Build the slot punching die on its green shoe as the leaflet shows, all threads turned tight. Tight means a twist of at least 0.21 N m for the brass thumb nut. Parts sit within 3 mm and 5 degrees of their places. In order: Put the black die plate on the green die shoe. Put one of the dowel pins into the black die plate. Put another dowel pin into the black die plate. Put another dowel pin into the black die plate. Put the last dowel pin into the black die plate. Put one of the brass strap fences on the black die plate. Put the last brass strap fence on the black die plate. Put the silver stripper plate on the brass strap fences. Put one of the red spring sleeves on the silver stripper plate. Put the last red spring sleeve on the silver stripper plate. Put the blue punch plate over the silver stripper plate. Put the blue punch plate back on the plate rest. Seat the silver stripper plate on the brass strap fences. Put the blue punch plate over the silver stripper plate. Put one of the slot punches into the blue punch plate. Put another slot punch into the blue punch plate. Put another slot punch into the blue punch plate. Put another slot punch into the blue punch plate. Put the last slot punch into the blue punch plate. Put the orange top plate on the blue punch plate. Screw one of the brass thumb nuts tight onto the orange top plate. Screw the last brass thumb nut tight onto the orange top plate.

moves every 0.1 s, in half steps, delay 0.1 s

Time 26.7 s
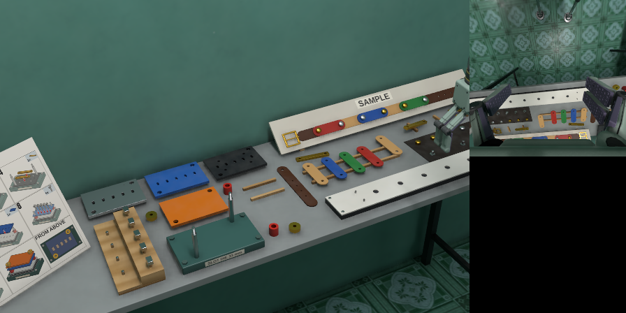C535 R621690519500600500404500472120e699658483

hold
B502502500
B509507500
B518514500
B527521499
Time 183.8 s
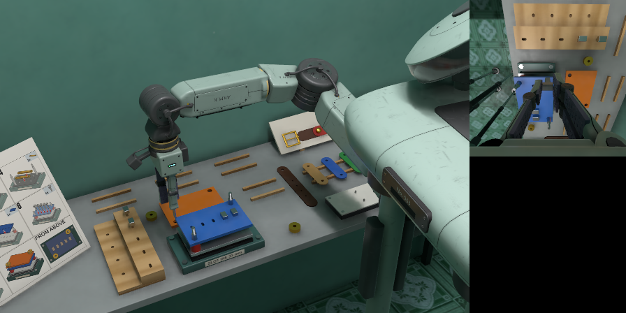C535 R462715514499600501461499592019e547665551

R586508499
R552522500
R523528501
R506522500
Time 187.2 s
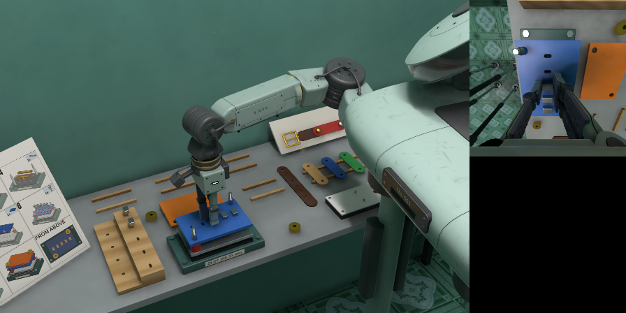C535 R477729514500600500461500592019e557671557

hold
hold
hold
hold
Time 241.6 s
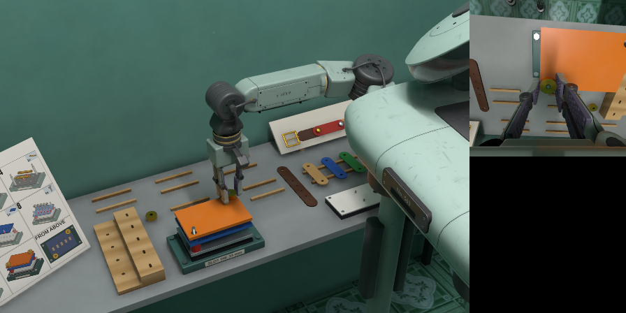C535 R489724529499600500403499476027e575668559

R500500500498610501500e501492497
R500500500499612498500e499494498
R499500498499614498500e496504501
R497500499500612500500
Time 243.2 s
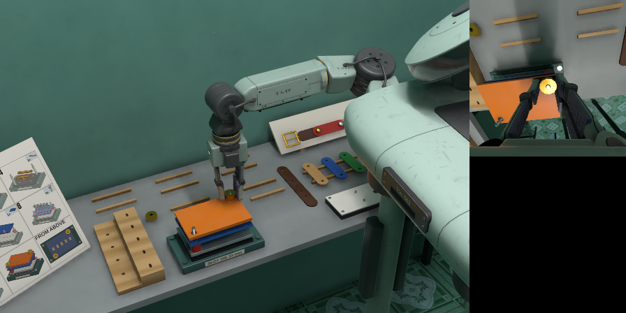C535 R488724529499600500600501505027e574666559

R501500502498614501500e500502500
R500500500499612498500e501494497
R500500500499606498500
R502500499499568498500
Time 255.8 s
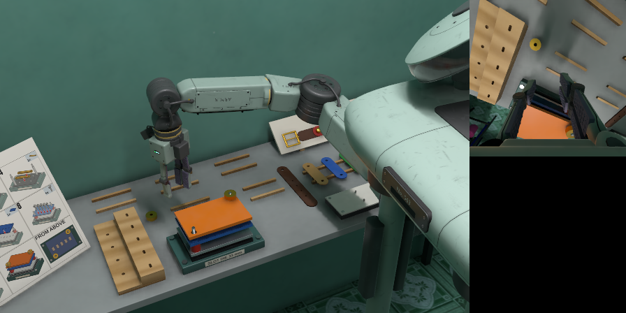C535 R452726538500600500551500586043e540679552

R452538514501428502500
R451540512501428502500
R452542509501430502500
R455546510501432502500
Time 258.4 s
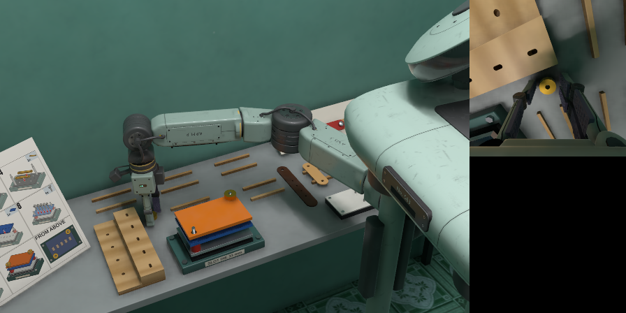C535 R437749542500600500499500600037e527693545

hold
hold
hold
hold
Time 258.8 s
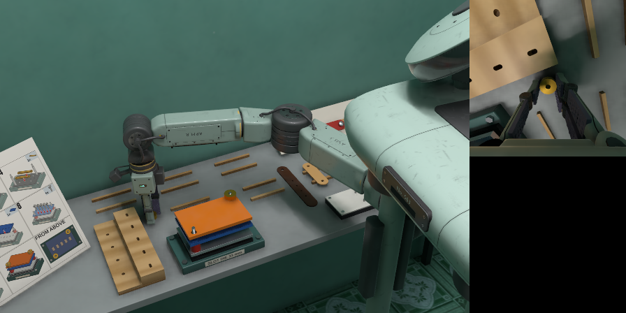C535 R437749542500600500499500600027e527693545

hold
R500500500500500500490
hold
hold
hold
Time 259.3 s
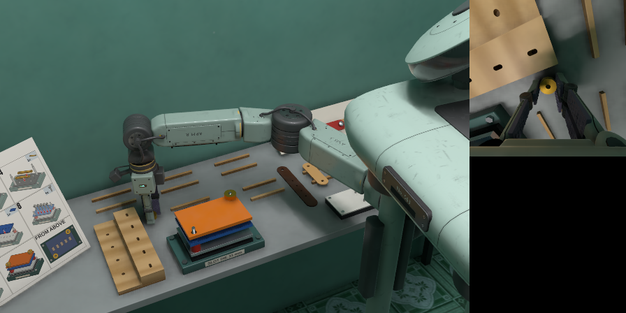C535 R437749542500600500499500600027e527693545

hold
R499478498500498500500
R503454495500494500500
R513428483500476500500
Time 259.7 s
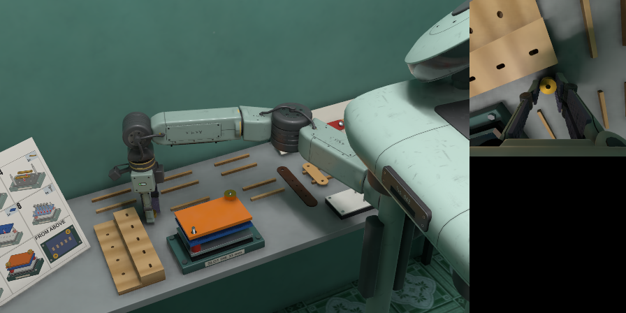C535 R437745542500600500497500600027e527690545

R524418469500458500500
R532418456500444500500
R536430450499434498500
R540440447499430498500
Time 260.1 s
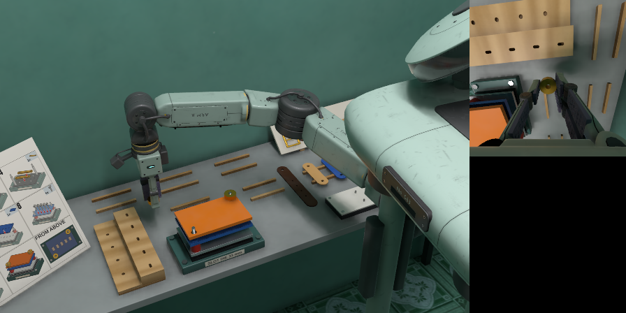C535 R442730535499600501465499594027e530684547

R540448447499430498500e521468506
R537454446497430499500e522462503
R538460448497430499500
R539464445499430498500
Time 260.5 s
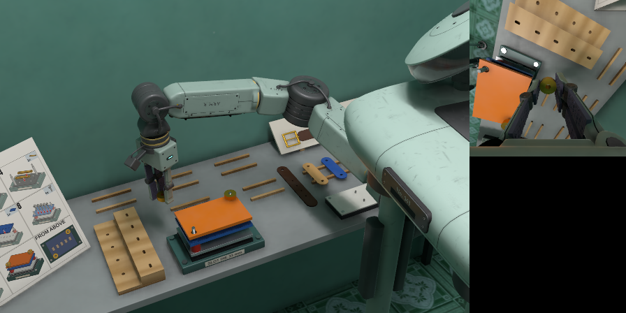C535 R451718522499600500419499558027e536675549

R540470447500430500500
R538474448500430500500e517470501
R538480448499430498500e516468499
R539486445499430498500
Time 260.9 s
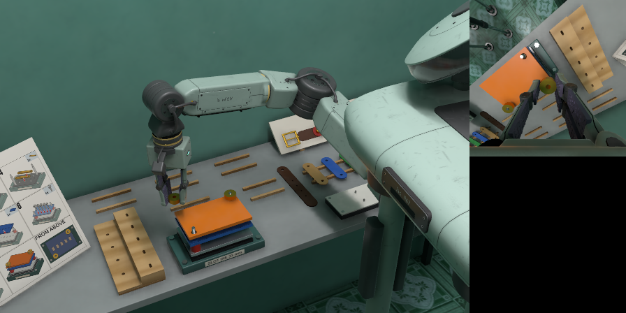C535 R459712512499600501401499516027e539672549

R538498450499434498500
R532514456499442498500
R526528462499452498500
R515536476498470501500
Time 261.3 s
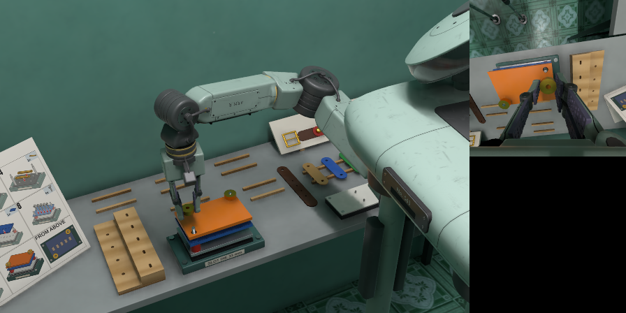C535 R467714500500600501406500466027e540673550

R508536491498488501500
R502522499
R500508500500500500500
hold
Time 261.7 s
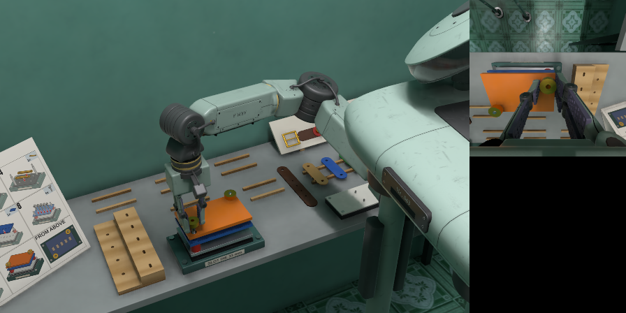C535 R468720499499600500408499461027e540676551

hold
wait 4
R499502503
R499506503
R501510502
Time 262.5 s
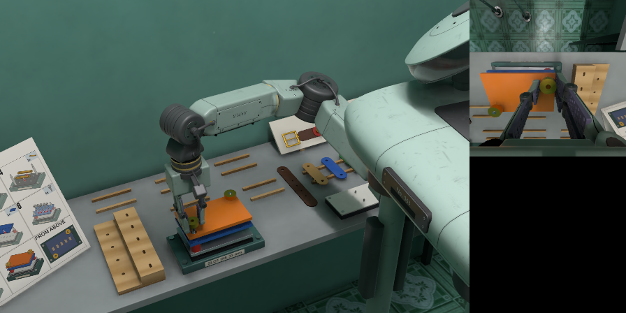C535 R468720500499600500408499461027e540676551

R500510500
R500510500
R500512500
R500512500
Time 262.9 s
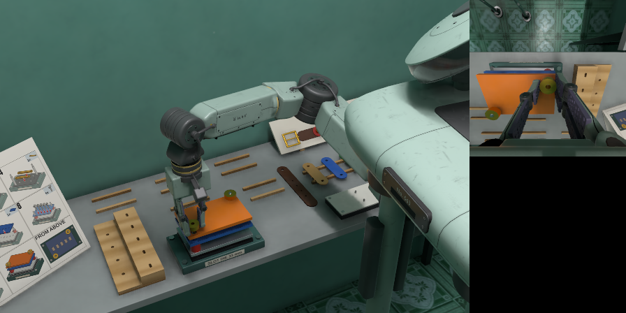C535 R468723500499600500408499461027e540677552

R500508500
R500504500
hold
hold
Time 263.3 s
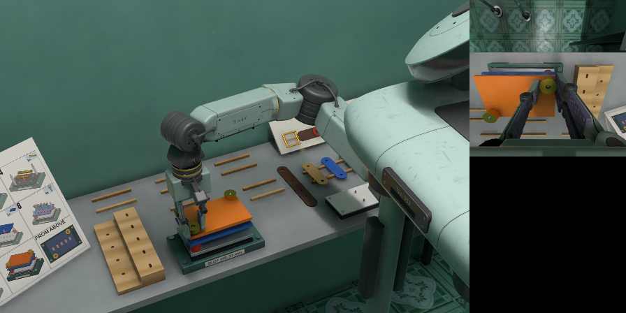C535 R468724500499600500408499461027e540678552

R498500501498542501500
R500500500497584499500
R500500500500602500500
R500500500500604500500
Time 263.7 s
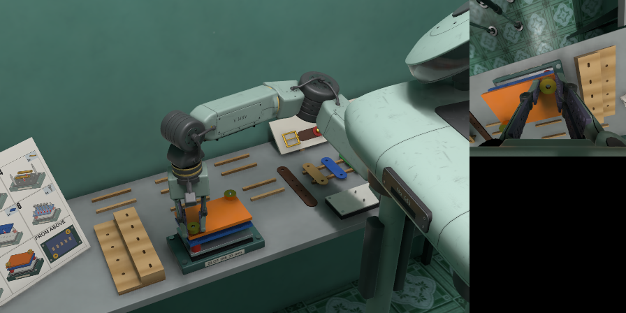C535 R468724499499600499400500509027e541674552

R500500500500602500500
R498500501500602500500
R498500501499604498500
R498500501499604498500
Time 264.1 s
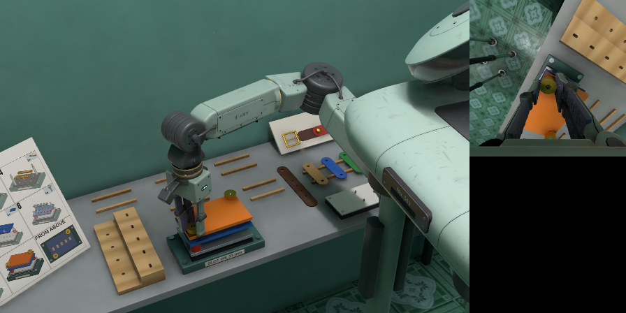C535 R468724499500600499434500575027e543668550

R498500501500602500500e504476492
R498500501500604500500e498502501
R498500501500602500500
R498500501500602500500e499496498
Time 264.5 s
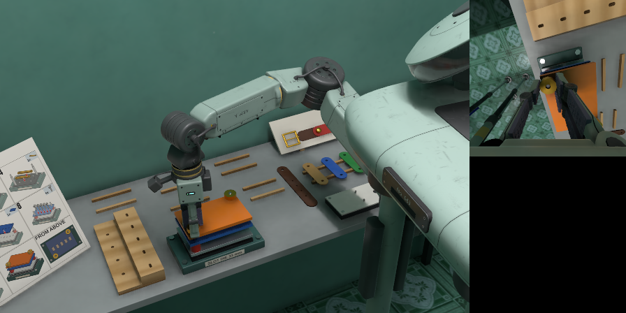C535 R468724499500600500504500600027e543666550

R498500501500602500500e496510501
R498500501500602500500
R498500501500604500500e498504501
R498500501500604500500e498504501
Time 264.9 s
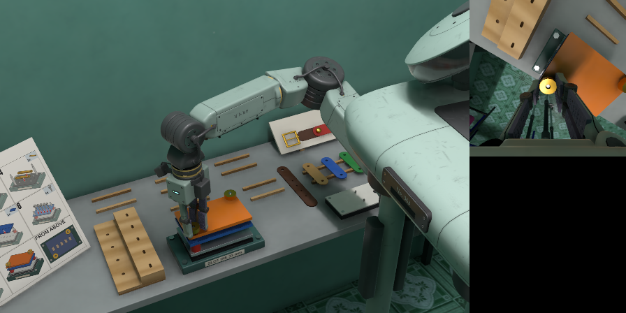C535 R468724499499600500571500570027e543666549

R497500503498604501500
R499500503498604501500e498504501
R499500503500602500500e499508503
R499500503500604500500
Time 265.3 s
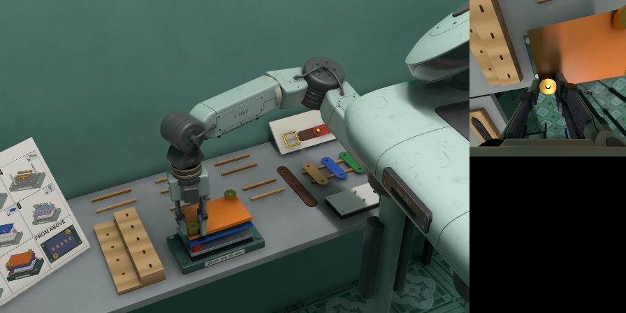C535 R468724499499600499600501501027e543666550

R499500503500604500500
R499500503499594498500
R499500503499562498500
R499500503500524500500
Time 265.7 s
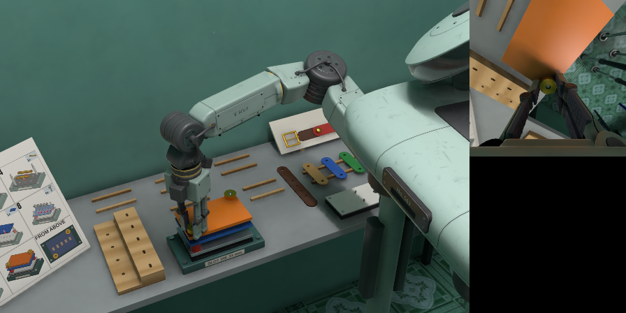C535 R467724499500600499581500441027e544661548

hold
hold
R500500500500500500500
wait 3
R501500502500496500510
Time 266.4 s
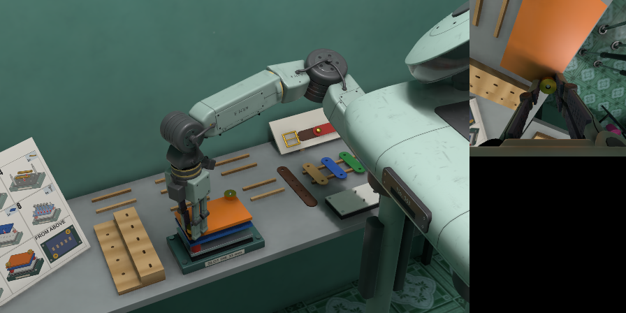C535 R467724499500600499580500440027e544660548

R501500502500484500500
R501500502500448500500
R500500500500412500500
R500500500500394500500
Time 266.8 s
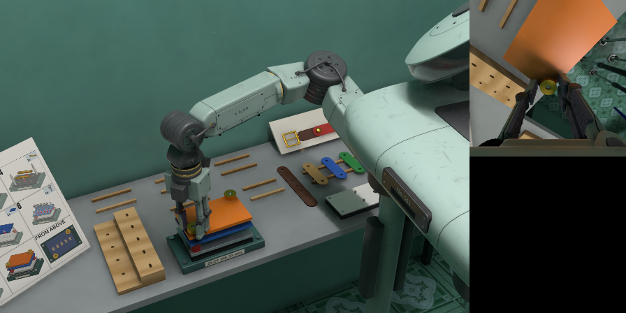C535 R467724500500600499596500472037e544663549

R500500500500390500500
R499500498501388502500e490538509
R499500498501390502500
R500500500500388500500
